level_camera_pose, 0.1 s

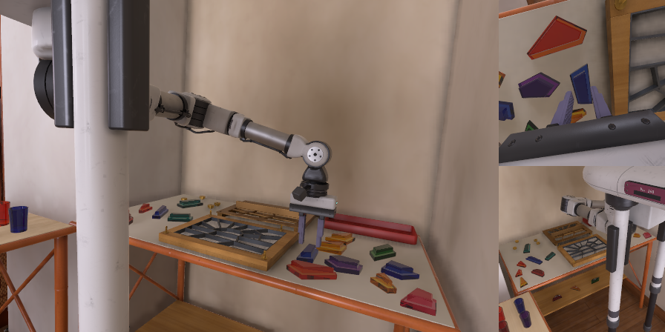R 172 251 696, 0 100 0, -92 0 40, 33. Base. Camera 297, 1 10 100, 100 -6 0
R543563424500600500408500540033 B500500500

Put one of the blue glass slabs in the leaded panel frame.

R543566424
